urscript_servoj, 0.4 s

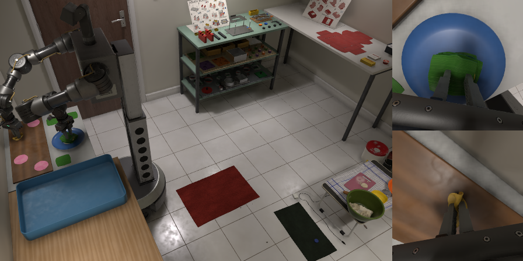R joints 81 0 -127 54 -54 13 101, 602 -110 26, 0 0 -100, 76 -64 0, 7. L joints 75 -4 -118 111 -70 -24 159, 308 23 34, 1 0 -100, -72 -69 -1, 27. Torso joints 845. Base. Camera 184 1646 1376, -31 -67 -67, -91 42 1
servoj([1.4173, 0.0040, -2.2094, 0.9398, -0.9477, 0.2242, 1.7605]) # right
rq_move(239) # right
servoj([1.3101, -0.0694, -2.0603, 1.9377, -1.2212, -0.4136, 2.7665]) # left
rq_move(192) # left
set_torso([0.845])
set_base([0.000, 0.000, 0.0000])

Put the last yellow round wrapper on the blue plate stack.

servoj([1.4473, 0.0259, -2.1844, 1.0096, -0.9693, 0.1997, 1.7836]) # right
rq_move(250) # right
servoj([1.3303, -0.0579, -2.0475, 1.9679, -1.2328, -0.3964, 2.7787]) # left
rq_move(190) # left
set_base([0.000, 0.000, 0.0001])
